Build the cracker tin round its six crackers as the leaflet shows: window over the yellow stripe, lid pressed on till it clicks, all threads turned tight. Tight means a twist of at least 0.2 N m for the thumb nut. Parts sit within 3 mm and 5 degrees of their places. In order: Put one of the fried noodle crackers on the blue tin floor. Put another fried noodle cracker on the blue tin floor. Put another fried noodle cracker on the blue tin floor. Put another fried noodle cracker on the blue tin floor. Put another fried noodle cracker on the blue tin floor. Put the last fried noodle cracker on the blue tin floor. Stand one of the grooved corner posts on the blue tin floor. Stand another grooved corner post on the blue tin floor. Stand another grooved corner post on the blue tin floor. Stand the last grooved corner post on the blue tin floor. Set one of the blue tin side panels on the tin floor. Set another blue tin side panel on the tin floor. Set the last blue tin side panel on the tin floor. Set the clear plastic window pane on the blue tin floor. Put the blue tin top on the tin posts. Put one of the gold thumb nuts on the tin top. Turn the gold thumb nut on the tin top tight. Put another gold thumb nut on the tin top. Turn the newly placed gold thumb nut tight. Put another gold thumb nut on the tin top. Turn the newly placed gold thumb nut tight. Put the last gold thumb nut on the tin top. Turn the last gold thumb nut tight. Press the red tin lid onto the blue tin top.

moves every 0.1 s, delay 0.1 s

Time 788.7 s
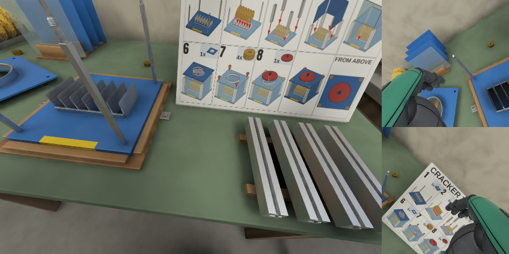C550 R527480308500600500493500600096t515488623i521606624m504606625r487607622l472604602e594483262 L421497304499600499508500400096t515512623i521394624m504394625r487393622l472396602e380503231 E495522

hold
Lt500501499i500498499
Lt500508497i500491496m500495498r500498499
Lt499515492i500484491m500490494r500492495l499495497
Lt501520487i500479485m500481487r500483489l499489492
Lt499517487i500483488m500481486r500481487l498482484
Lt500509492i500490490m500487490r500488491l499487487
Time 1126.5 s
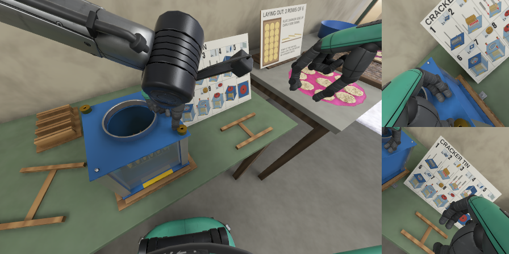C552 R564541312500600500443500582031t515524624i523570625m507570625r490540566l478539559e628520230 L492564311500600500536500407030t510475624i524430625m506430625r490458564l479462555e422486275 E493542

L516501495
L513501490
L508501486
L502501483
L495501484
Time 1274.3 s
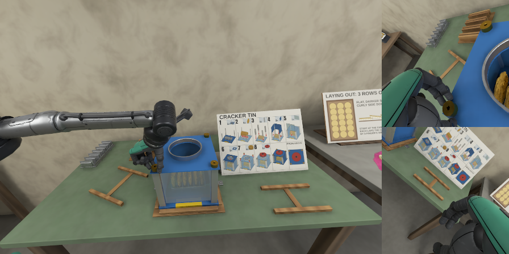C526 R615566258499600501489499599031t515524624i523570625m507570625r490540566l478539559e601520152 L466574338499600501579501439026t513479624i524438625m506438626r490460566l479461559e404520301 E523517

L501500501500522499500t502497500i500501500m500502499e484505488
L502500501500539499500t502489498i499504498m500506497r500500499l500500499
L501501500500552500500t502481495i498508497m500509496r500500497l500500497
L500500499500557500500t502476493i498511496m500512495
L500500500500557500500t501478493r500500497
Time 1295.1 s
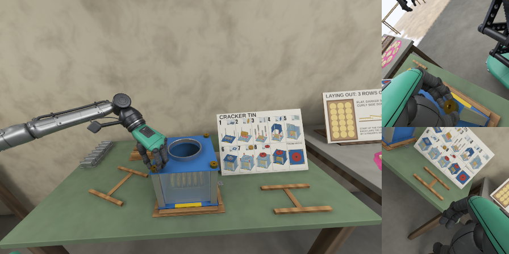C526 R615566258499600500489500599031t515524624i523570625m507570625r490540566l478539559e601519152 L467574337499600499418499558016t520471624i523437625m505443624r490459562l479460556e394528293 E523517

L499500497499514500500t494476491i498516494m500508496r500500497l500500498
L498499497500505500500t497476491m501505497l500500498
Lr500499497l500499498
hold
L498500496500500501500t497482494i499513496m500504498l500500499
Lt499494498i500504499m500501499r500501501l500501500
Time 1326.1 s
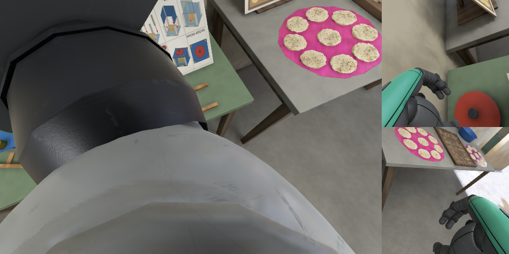C571 R620553204500600501547500588031t515524624i523570625m507570625r490540566l478539559e550506123 L459580426493599491433489427044t515483624i523424626m506423626r490460566l479461559e418523335 E557569

L499542501
L500534500
L500525500
L500513500
L500505500
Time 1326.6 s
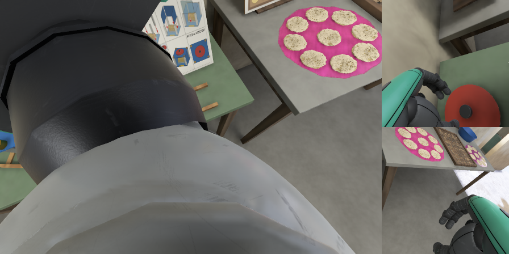C571 R620553204500600501547500588031t515524624i523570625m507570625r490540566l478539559e550506123 L459598426493599491434489426044t515483624i523424626m506423626r490460566l479461559e420524337 E557569

hold
hold
L500508500
L500517500
L500523500
L500523500
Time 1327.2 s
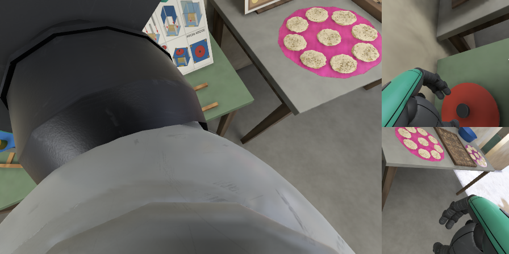C571 R620553204499600501547500588031t515524624i523570625m507570625r490540566l478539559e550506123 L459604427493599492433489426044t515483624i523424626m506423626r490460566l479461559e421525339 E557569

L500523500
L500523500
L500521500
L500518500
L500510500
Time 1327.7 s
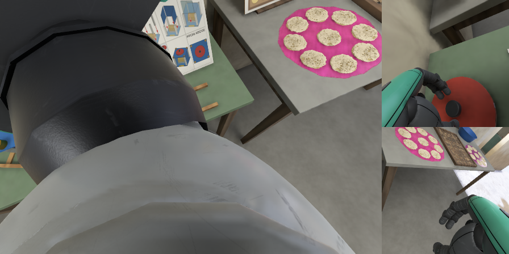C571 R620553204499600501547500588031t515524624i523570625m507570625r490540566l478539559e550506123 L459614426493599492433489426044t515483624i523424626m506423626r490460566l479461559e425527342 E557569

L500504500
L500500499
hold
hold
Lt500493500i500506500m500506500
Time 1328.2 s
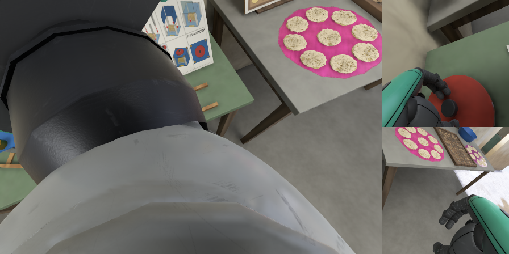C571 R620553204500600501547500588031t515524624i523570625m507570625r490540566l478539559e550506123 L459616426493599492433489426044t515483624i523424626m506423626r490460566l479461559e425527342 E557569

Lt500487500i500512500m500512500
Lt500487500i500513500m500513500
Lt500497499i500502499m500502499
Lt500496498i500501499m500500498r500500499l500500499
Lt501490496i499503498m500502497r500500497l501500497
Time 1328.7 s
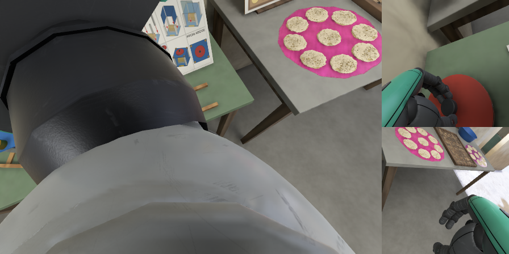C571 R620553204499600501547500588031t515524624i523570625m507570625r490540566l478539559e550506123 L459616426493599492433489426026t515473624i524433625m506433625r490460566l479461559e425527342 E557569

Lt501488497i499505499m500504498
Lt501489497i499507498m500506498r500500497
Lr500500497l500500498
Ll500500498
Lm500505499r499500497l500500498
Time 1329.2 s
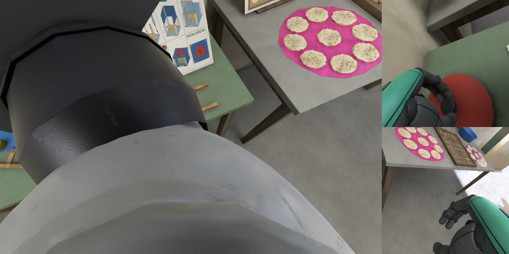C571 R620553204499600501547500588031t515524624i523570625m507570625r490540566l478539559e550506123 L459616426493599492433489426023t515471623i523434625m506434624r491460561l479461555e425527342 E557569

Lr499500497l501499498
hold
Lr500499498l500499498
L500498500
L500495500
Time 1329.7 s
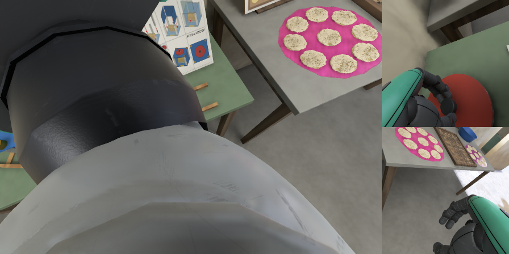C571 R620553204499600501547500588031t515524624i523570625m507570625r490540566l478539559e550506123 L459616426493599492433489426023t515471623i523434625m506434625r490459558l479459552e425527342 E557569

L500489500r500499499l500499499
L500481500
L500474500
L500469499m500506498r500499499e489498490
L500469500
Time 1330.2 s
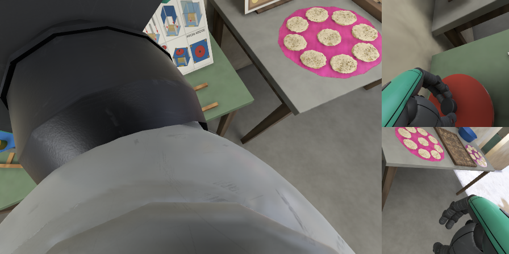C571 R619553204499600501547500588031t515524624i523570625m507570625r490540566l478539559e550506123 L459604426493599492433489426023t515471623i523434625m506434625r490458556l478458552e421525339 E557569

L500473500
L500482500
L500492500
hold
hold
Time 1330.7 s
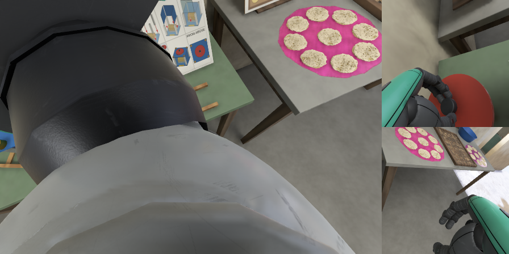C571 R619553204500600501547500588031t515524624i523570625m507570625r490540566l478539559e550506123 L459598426493599492434489426023t515471623i523434625m506434625r490458556l478458551e419525337 E557569

hold
L500485499
L500470499
L500454500
L501446500
L501440500
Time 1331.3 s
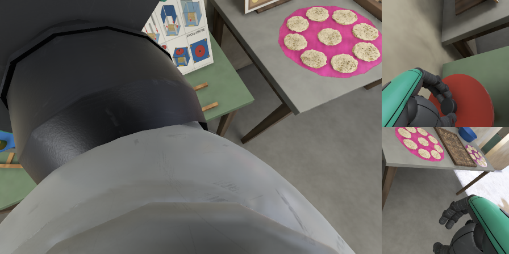C571 R619553204500600501547500588031t515524624i523570625m507570625r490540566l478539559e550506123 L459585427493599492434489426023t515471623i523434625m506434625r490458556l478458551e417523335 E557569

L500439500
L500439500e504499505
L501439499
L502438498500501500500
L505441495500503501500
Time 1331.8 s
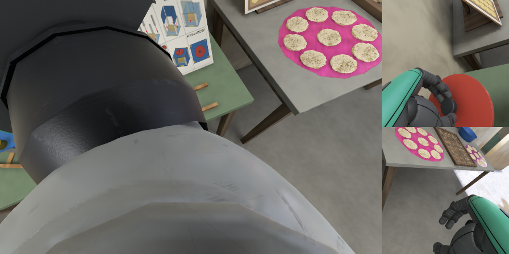C571 R620553204500600501547500588031t515524624i523570625m507570625r490540566l478539559e550506123 L459555427493599492434489426023t515471623i523434625m506434625r490458556l478458551e419521337 E557569

L515447486500508500500
L526457475500514500500
L536474464500521500500
L542489458500525500500
L545500455500526500500
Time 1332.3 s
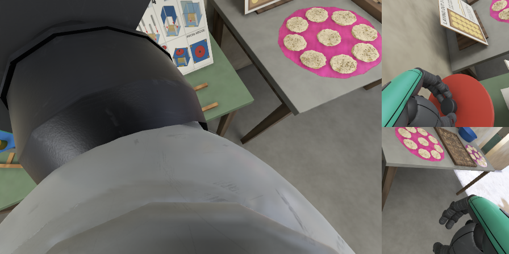C571 R620553204499600501547500588031t515524624i523570625m507570625r490540566l478539559e550506123 L470534416491599495419490442023t515471623i523434625m506434625r490458556l478458551e421520338 E557569

L546503454500526500500e497505497
L545505454499526500500
L545505454499526499500
L544505456499526499500
L541505458500524499500
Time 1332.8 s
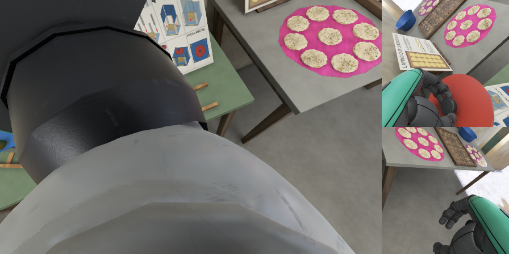C571 R619553204500600501547500588031t515524624i523570625m507570625r490540566l478539559e550506123 L494535391490599500401490487023t515471623i523434625m506434625r490458556l478458551e421521338 E557569

L533504467500519499500
L523503476499513499500
L512502488499507499500t501490498m499507497r499499499l500500499
L505501495
hold
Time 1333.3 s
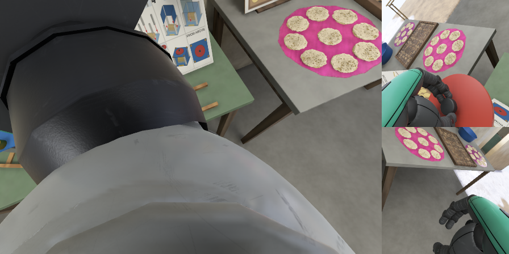C571 R619553204499600501547500588031t515524624i523570625m507570625r490540566l478539559e550506123 L504537381490600502401490507023t515472624i523434625m506435624r490457556l478458551e423521340 E557569

L500499500
Lt501488497
B500500502
B499499509
B498497519
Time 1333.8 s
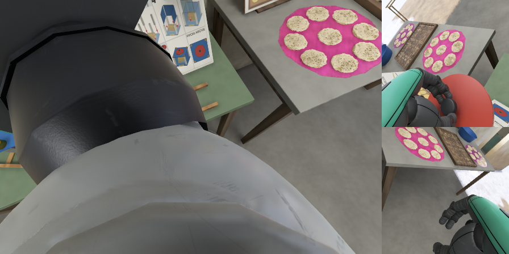C571 R619553204499600501547500588031t515524624i523570625m507570625r490540566l478539559e550506123 L504537381491600502401491507022t515472624i523434625m505435624r489457555l478458551e422521340 E557569

B497494529
B496493539
B495491548
B494490557
B494488565
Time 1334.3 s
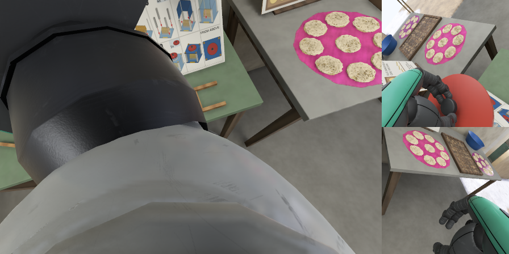C571 R619553204500600501547500588031t515524624i523570625m507570625r490540566l478539559e552506124 L504537381491600502401491507022t515472624i523434625m505435624r489457555l478458551e421521338 E557569

B493488572
B492486577
B492486582
B492485586
B492485588
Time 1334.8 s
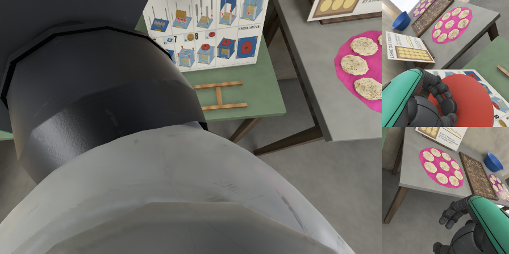C571 R619553204500600501547500588031t515524624i523570625m507570625r490540566l478539559e553506124 L504536381491600502401491507022t515472624i523434625m505435624r489457555l478458551e420521337 E557569

B491484588
B492484587
B492485585
B492486582
B492486577
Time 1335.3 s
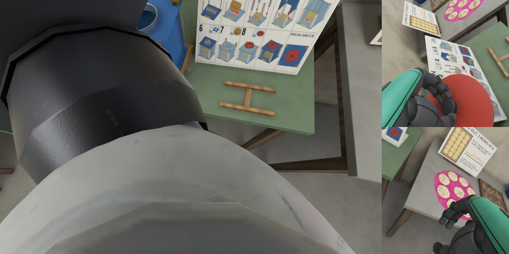C571 R619553204499600501547500588031t515524624i523570625m507570625r490540566l478539559e553506124 L504536381491600502401491507022t515472624i523434625m505435624r489457555l478458551e420521338 E557569

B493487571
B494489565
Lt500488497m501506498 B494490557
B495491548
B496493539
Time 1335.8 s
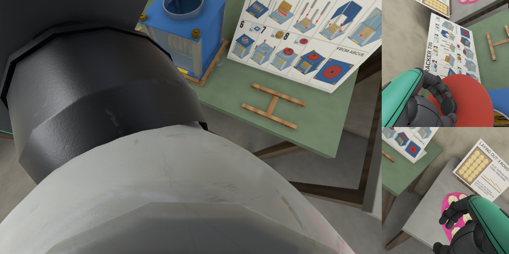C571 R619553204499600501547500588031t515524624i523570625m507570625r490540566l478539559e551506123 L504537381491600502401491507022t515472624i523434625m506435624r489457555l478458551e421521339 E557569

B497496529
B498497518
B499499508
hold
hold
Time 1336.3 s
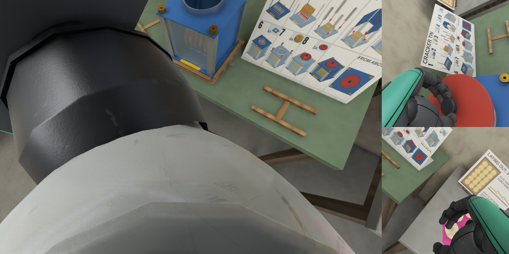C571 R619553204499600501547500588031t515524624i523570625m507570625r490540566l478539559e550506123 L504537381491600502401491507023t515472624i523434625m507435624r489457555l478458551e423521340 E557569

hold
E499492
E496469
E492435
E488401
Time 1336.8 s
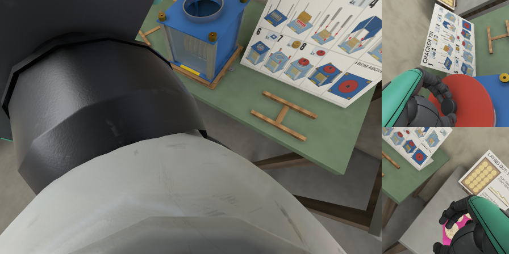C564 R620554203499600501545500589031t515524624i523570625m507570625r490540566l478539559e551507121 L502538378491600502401491505023t515472624i523434625m507435624r489457555l478458551e421523336 E556561

E486378
E485372
E486384
E490414
hold
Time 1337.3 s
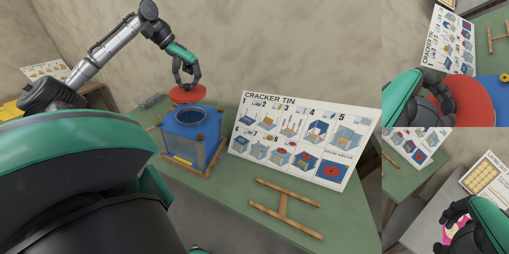C533 R620564202499600501540500592031t515524624i523570625m507570625r490540566l478539559e557517116 L492548370491600501400491499023t515472624i523434625m507435624r489457555l478458551e414532323 E553530

hold
hold
hold
hold
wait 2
L501513502
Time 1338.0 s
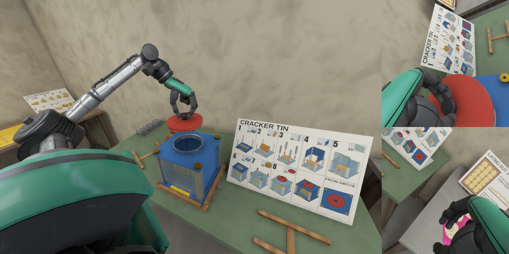C529 R620566202499600501539500592031t515524624i523570625m507570625r490540566l478539559e558519116 L491550369491600501400491499023t515472624i523434625m507435624r489457555l478458551e413534322 E552525

L501527504
L501542506500501500500
L501547506
L501543504
L500531502
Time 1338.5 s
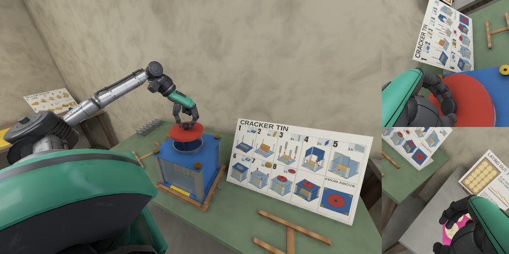C529 R620566202499600501539500592031t515524624i523570625m507570625r490540566l478539559e558519116 L491569371491600501400491500022t515472624i523434625m507435624r489457555l478458551e411534319 E552525

L500516500
L500506500
L500500500500500500500
hold
hold
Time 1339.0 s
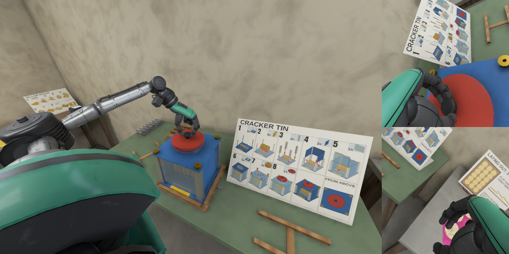C529 R620566202499600501539500592031t515524624i523570625m507570625r490540566l478539559e558519116 L491573371491600501400491500022t515472624i523434625m507435624r489457555l478458551e410534318 E552525

hold
hold
L499499499
hold
Lt502488497m499507497
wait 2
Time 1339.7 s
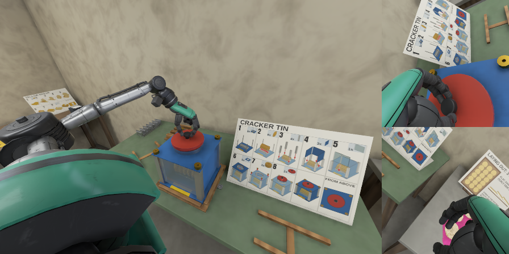C529 R620566202499600501539500592031t515524624i523570625m507570625r490540566l478539559e558519116 L491573371491600501400491500022t516472624i523434625m506435624r489457555l478458551e410534318 E552525

L500500500
L500501500
L500502500
L500502500499500501500
L500502500
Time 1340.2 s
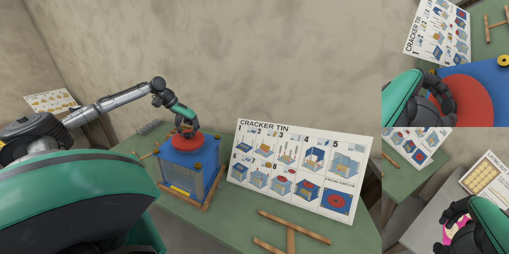C529 R620566202499600501539500592031t515524624i523570625m507570625r490540566l478539559e558519116 L491574371490600501400490500022t516472624i523434625m506435624r489457555l478458551e410534318 E552525

L500503501
L500504500
L500506500
L500507499t500488497m500506498
L500507500
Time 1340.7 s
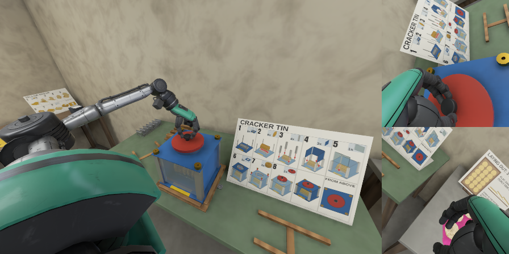C529 R620566202499600501539500592031t515524624i523570625m507570625r490540566l478539559e558519116 L491576371490599500401490500022t516472624i523434625m506435624r489457555l478458551e410534318 E552525

L500507500
L500508500
L500511500
L499513500
L499514501
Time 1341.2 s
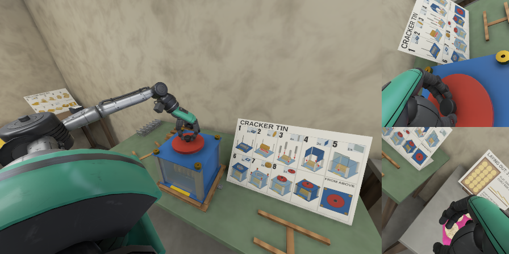C529 R620566202499600501539500592031t515524624i523570625m507570625r490540566l478539559e558519116 L491580371491600500400491500020t515472624i523436624m506437623r489457555l478458551e410534318 E552525

L499511501i500503500
L499511501
Lt500486496i500501501m500502499
Lt501486496i500503500m500501500
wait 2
L499506500
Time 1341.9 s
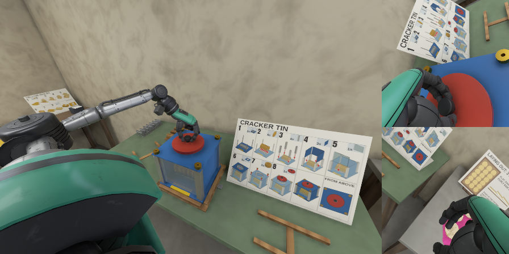C529 R620566202499600501539499592031t515524624i523570625m507570625r490540566l478539559e558519116 L492580372492600500400492499020t515473624i523437623m506438623r489457555l478458551e410534318 E552525

L499503500
L499500501
L499497500500501502500
L500497500
hold
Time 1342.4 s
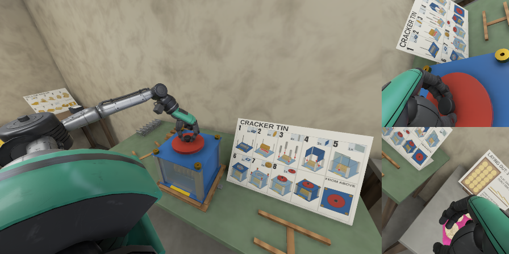C529 R620566202499600501539500592031t515524624i523570625m507570625r490540566l478539559e558519116 L491579371490600500400490500020t516472624i524436624m506437624r489457555l478458551e410533318 E552525

Lt500488497i499506499m500504499
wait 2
L500498500t500494498i500503499m500502499
Lt500499500i500499500m500499500
Lt500501500
Lt500501500i500498500m500498500
Lt500502500i500498500m500498500
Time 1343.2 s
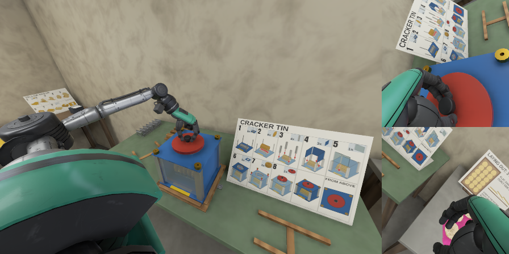C529 R620566202499600501539500592031t515524624i523570625m507570625r490540566l478539559e558519116 L491579371490599500401490500024t516474624i524434625m506435625r489457555l478458551e410533318 E552525

Lt500502500i500497500m500497500
Lt500508500i500490500m500490500r500502504l501501503
Lt500509500i500490500m500489500l500501503
Li500493500r500502507l501502506
Ll500501503
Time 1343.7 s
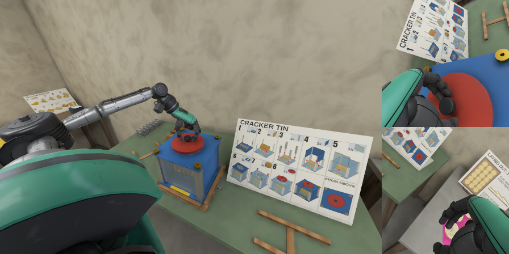C529 R620566202499600501539500592031t515524624i523570625m507570625r490540566l478539559e558519116 L491579371490599500401490500044t515483624i524423625m506423625r490459560l478460554e410533318 E552525

Lr500500503
Lr500500502l500500502
Lr500500502
hold
L500492500r500500502l501500502
L500479500
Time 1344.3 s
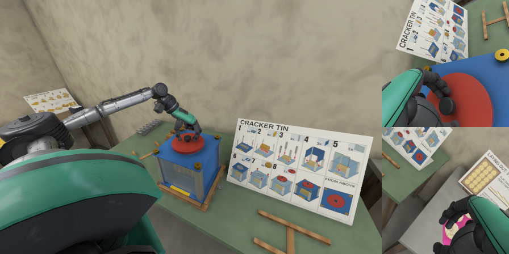C529 R620566202499600501539500592031t515524624i523570625m507570625r490540566l478539559e558519116 L491577371490599500401490500046t515484624i524423625m506423625r490459565l478461559e410533318 E552525

L496465500
L489457500e500502500
L475457500e497503497
L459464501
L447470501
